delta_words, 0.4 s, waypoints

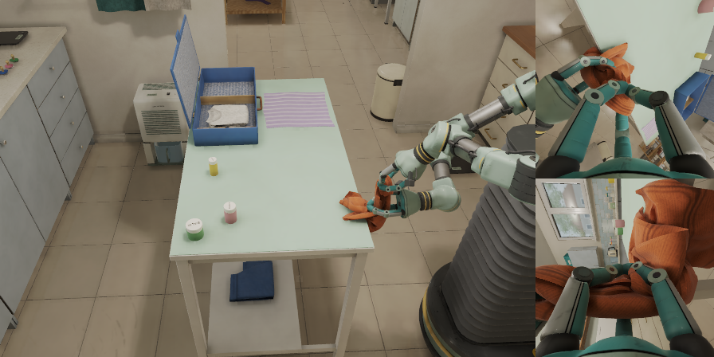R 323 970 963, -99 11 -4, 11 86 -50, 0, tips 0 -9 143, 5 0 144, -5 0 144. L 346 872 965, -52 84 17, -84 -47 -26, 0, tips 0 7 147, 8 3 147, -1 -8 148. Base. Camera 1855, 0 66 75, 100 1 0

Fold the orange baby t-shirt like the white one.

R right 6 open 35t500522485i468484469m532484469 L up 4 open 51t500468476i461515464m536527459 B500500500
